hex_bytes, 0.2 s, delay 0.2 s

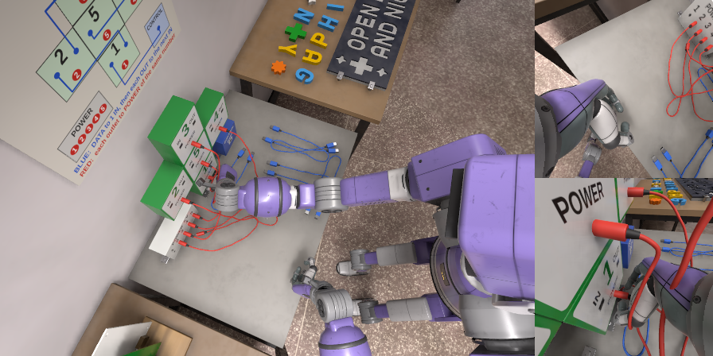R -193 1033 388, -55 83 8, 41 18 90, 14, tips 17 26 107, 17 68 107, 6 43 71, -10 40 66. L 102 1004 105, 8 58 81, 53 -72 46, 12, tips 17 -28 107, 17 -66 108, 6 -44 74, -10 -40 66. Base. Camera 1094, -1 93 36, 100 1 0

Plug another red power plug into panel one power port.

7C77F075B800800800DAA80380C7F7800800800800800800800800800800800800800800800DF6800800800800800800800800800800800800800800800
